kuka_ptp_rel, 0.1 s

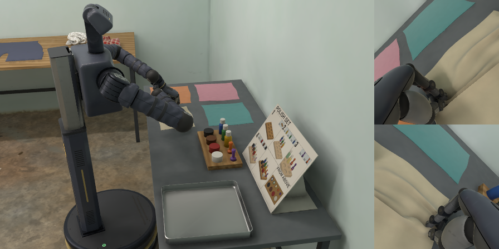R joints 57 22 -92 117 20 -99 101, 428 -23 16, 0 1 -100, 99 -16 0, 0, tips 14 37 123, 24 46 124, 6 53 123, -10 43 56, -22 42 51. L joints 59 57 -89 120 31 -52 58, 471 174 17, 1 -1 -100, -93 36 -1, 0, tips 18 -44 122, 26 -53 126, 7 -52 123, -10 -43 56, -22 -42 51. Torso joints 668. Base. Camera -227 -1709 1070, 33 80 -50, 92 -39 -1

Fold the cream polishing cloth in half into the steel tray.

L: PTP_REL {A1 0.11, A2 0.04, A3 0.04, A4 0.07, A5 0.16, A6 -0.07, A7 -0.08}
L: SET_middle({middle_x -0.2, middle_y -0.1, middle_z -0.9})
